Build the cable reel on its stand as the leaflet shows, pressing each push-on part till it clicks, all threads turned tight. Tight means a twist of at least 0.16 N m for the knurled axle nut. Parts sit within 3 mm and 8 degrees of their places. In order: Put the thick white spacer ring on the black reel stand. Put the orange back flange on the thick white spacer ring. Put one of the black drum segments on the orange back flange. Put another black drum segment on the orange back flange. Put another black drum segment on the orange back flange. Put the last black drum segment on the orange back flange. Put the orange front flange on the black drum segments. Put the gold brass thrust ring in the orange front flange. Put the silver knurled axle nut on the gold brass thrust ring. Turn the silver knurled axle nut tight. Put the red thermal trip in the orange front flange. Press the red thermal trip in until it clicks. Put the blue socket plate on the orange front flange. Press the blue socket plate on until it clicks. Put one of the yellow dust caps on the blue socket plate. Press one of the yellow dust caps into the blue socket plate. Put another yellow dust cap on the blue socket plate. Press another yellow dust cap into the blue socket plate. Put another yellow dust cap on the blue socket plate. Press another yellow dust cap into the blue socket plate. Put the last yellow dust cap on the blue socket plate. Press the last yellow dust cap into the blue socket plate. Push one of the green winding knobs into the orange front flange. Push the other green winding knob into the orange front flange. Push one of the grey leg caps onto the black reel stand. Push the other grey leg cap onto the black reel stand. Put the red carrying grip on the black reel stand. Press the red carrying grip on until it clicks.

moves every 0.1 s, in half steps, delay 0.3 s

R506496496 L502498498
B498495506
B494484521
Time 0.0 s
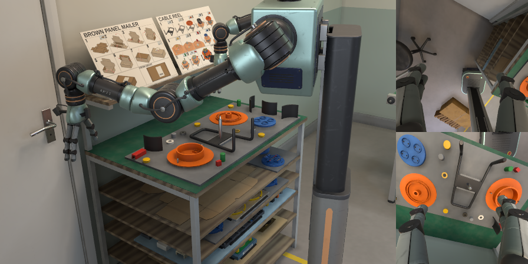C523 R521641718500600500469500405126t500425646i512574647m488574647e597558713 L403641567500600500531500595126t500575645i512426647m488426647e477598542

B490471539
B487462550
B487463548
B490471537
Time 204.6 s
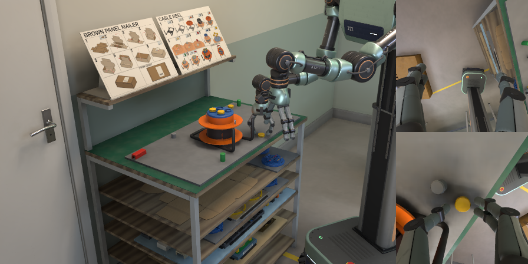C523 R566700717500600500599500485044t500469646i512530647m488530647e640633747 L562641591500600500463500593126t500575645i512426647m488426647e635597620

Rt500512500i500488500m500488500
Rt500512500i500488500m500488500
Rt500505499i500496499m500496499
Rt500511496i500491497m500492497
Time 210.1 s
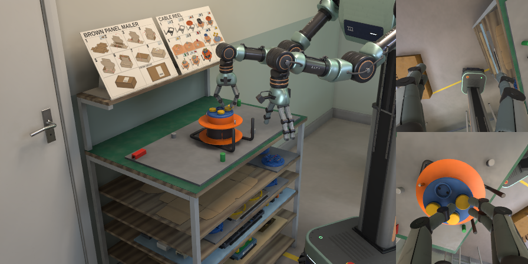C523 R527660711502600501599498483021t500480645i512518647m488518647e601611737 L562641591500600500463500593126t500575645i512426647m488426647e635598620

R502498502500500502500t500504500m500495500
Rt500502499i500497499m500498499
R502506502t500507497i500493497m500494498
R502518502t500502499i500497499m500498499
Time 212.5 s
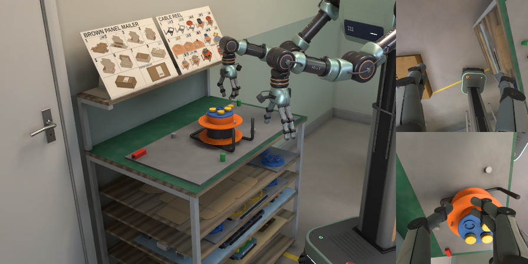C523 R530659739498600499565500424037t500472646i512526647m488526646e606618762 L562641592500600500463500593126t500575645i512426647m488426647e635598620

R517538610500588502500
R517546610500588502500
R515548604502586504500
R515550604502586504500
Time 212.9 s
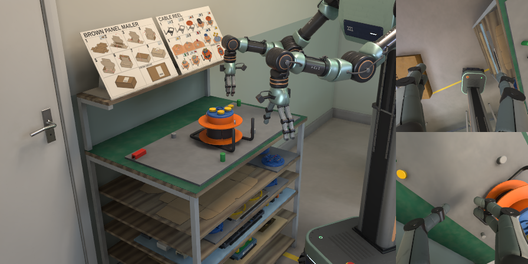C523 R532663763496600500507500400044t500469646i512530647m488530646e611616783 L562641592500600500463500593126t500575645i512426647m488426647e635598620

R515550604502586502500
R515550606502588502500
R515550604502588502500
R515548598504582502500
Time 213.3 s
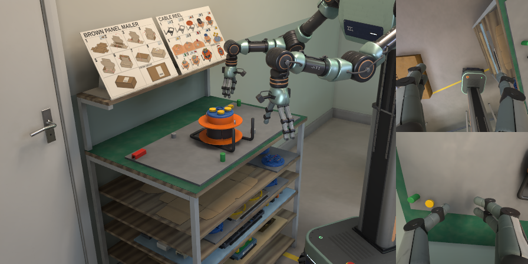C523 R535674786495600503446500416044t500469646i512530647m488530646e617612797 L562641592500600500463500593126t500575645i512426647m488426647e635597620

R513544592504576502500
R509532566502556502500
R508514530502528502500
hold
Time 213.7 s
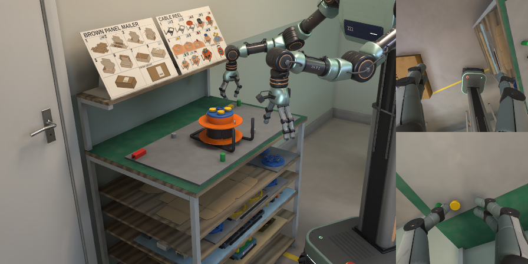C523 R537685808498600507407500464044t500469646i512530647m488530646e617609801 L562641592500600500463500593126t500575645i512426647m488426647e635597620

hold
hold
hold
hold
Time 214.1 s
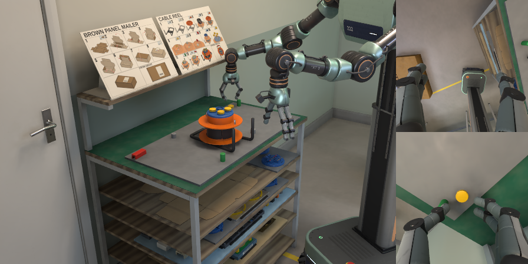C523 R538690818499600509401500489044t500469646i512530647m488530646e615608801 L562641592500600500463500593126t500575645i512426647m488426647e635597620

hold
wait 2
R504494496
hold
hold
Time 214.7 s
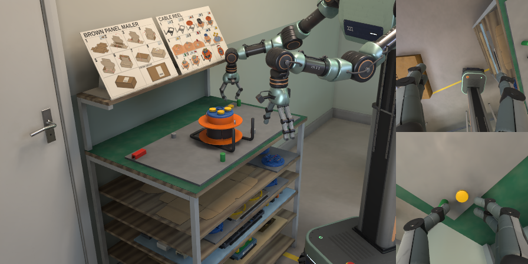C523 R538690817499600509401500489044t500469646i512530647m488530646e615608801 L562641592500600500463500593126t500575645i512426647m488426647e635597620

hold
R504526498
R504552498
R504554498
R502538498500500500500
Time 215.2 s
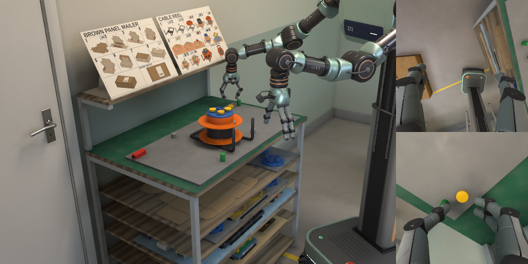C523 R539689817499600509401500489044t500469646i512530647m488530646e615608801 L562641592500600500463500593126t500575645i512426647m488426647e635597620

R504520498
hold
hold
Rt500505500i500496500m500496500
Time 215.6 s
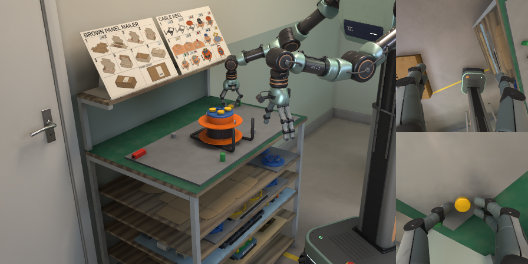C523 R539700817499600509401500489044t500469646i512530647m488530646e610609794 L562641592500600500463500593126t500575645i512426647m488426647e635597620

Rt500512500i500488500m500488500
Rt500512500
Rt500503499i500498500m500498500
Rt500509497i500494498m500494498
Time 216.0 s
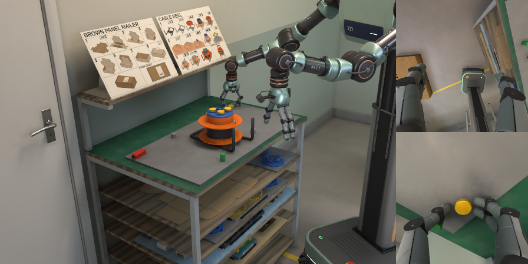C523 R539701817499600509401500489042t500470646i512529646m488529646e610610793 L562641592500600500463500593126t500575645i512426647m488426647e635598620

Rt500516493i500489496m500488495
Rt500519493i500486495m500485495
Rt500517493m500485495
Rt500517493i500486495m500485495
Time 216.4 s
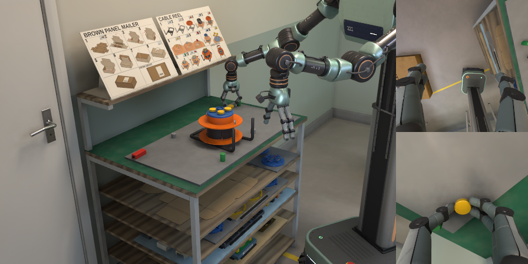C523 R539701817499600509401500489026t500478645i512521646m488522647e610610793 L562641592500600500463500593126t500575645i512426647m488426647e635597620

hold
Ri500487496
R502494496
R500478486500506500500
R496462470500512500500
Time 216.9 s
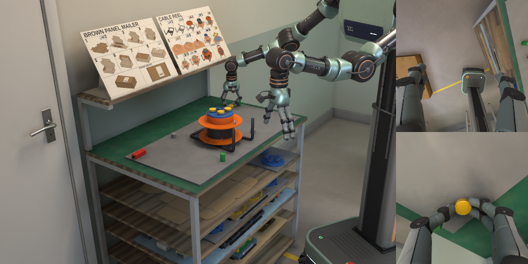C523 R539701817499600509401500489023t500480645i512520646m488521646e610610793 L562641592500600500463500593126t500575645i512426647m488426647e635598620

R491450442500524500500
R487446416500536500500
R483444398500542500500
R481444394500544500500
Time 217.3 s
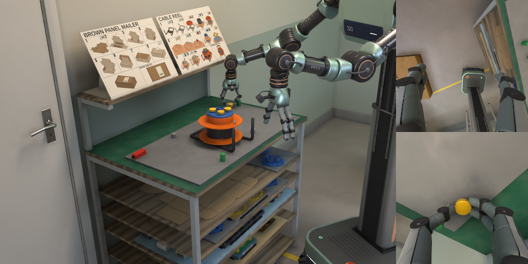C523 R538696813500600509400500495023t500480645i512520646m488521646e612610795 L562641592500600500463500593126t500575645i512426647m488426647e635598620

R479444394500544502500
R481446398500544502500
R481444396500544500500
R481444394500546500500
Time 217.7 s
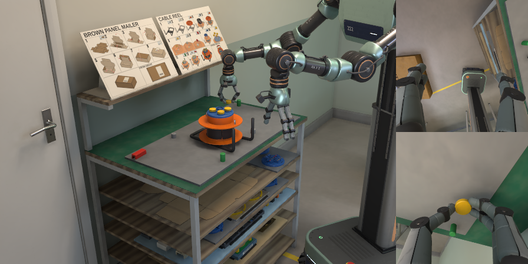C523 R534685792502600509403500525023t500480645i512520646m488521646e612613790 L562641592500600500463500593126t500575645i512426647m488426647e635597620

R481446396500544500500
R481444394500544500500
R481444396500544500500
R481446394500546500500
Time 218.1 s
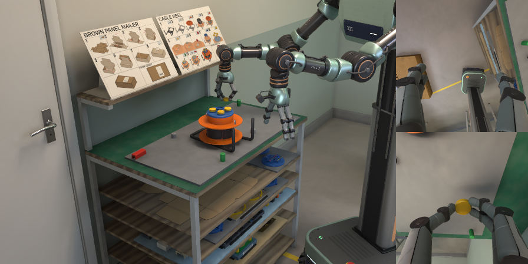C523 R529674770504600508416499555023t500480645i512520646m488521646e607615779 L562641592500600500463500593126t500575645i512426647m488426647e635598620

R481456394500544500500
R481466392500544502500
R479478386500544502500
R479488390500542500500
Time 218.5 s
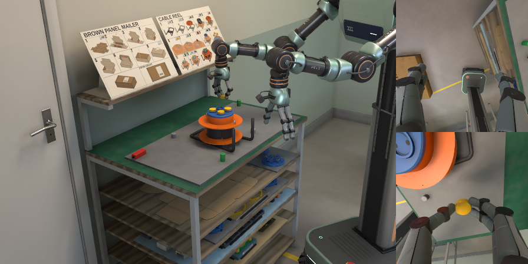C523 R525663748506600507438499579023t500480645i512520646m488521646e600613762 L562641592500600500463500593126t500575645i512426647m488426647e635598620

R483498408500536500500
R491506436500526502500
R498506468500514502500
hold
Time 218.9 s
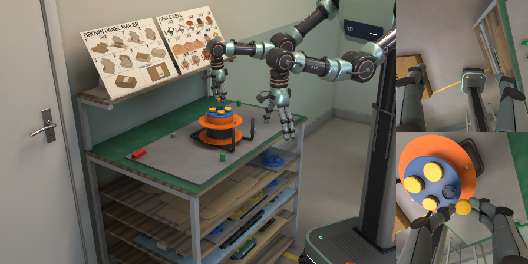C523 R520659724508600504466499594023t500480645i512520646m488521646e593605745 L562641591500600500463500593126t500575645i512426647m488426647e635598620

hold
hold
hold
hold
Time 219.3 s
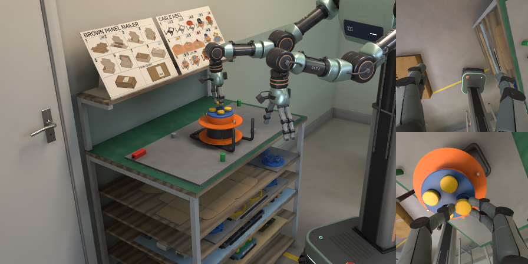C523 R519660718508600504474498597023t500480645i512520646m488521646e591600739 L562641591500600500463500593126t500575645i512426647m488426647e635598620

hold
hold
R504498504
hold
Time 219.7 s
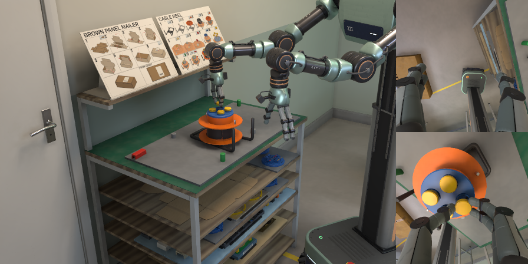C523 R519661718508600504474498597023t500480645i512520646m488521646e591600739 L562641591500600500463500593126t500575645i512426647m488426647e635598620

R504498504
hold
hold
hold
R504506500
